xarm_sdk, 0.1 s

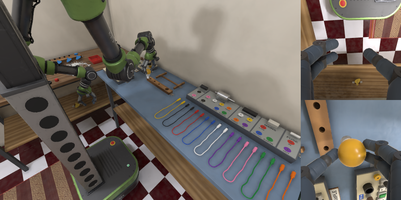R 531 55 918, -21 -1 -98, -98 -4 21, 35, tips 0 -26 145, 12 26 146, -12 26 146. L 105 220 739, 0 0 -100, -99 12 0, 40, tips 0 29 145, 12 -28 147, -12 -28 146. Base. Camera -30 -647 1413, 48 58 -65, 77 -64 0
right.set_servo_cartesian([530.9, 54.8, 918.4, 167.6, 0.0, -87.4])
right.set_gripper_position(239)
right.move_thumb(0.0, -26.2, 144.8)
right.move_index(11.5, 26.5, 146.4)
right.move_middle(-11.5, 26.3, 146.5)
left.set_servo_cartesian([104.6, 220.0, 739.1, 180.0, 0.1, -96.9])
left.set_gripper_position(271)
left.move_thumb(0.0, 29.2, 145.3)
left.move_index(11.5, -27.7, 146.7)
left.move_middle(-11.5, -28.4, 146.4)
base.move(0.0, 0.0, 0.0)

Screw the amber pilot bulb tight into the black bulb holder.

right.set_servo_cartesian([503.5, 136.3, 925.6, 167.5, 0.2, -73.9])
right.set_gripper_position(139)
right.move_thumb(0.0, -11.1, 140.7)
right.move_index(11.5, 13.7, 143.2)
right.move_middle(-11.5, 14.3, 143.8)
left.set_servo_cartesian([104.6, 220.0, 739.0, 180.0, 0.0, -96.9])
left.move_thumb(0.0, 29.4, 145.1)
left.move_index(11.5, -27.5, 146.8)
left.move_middle(-11.5, -28.4, 146.3)
base.move(0.0, 0.1, 0.0)
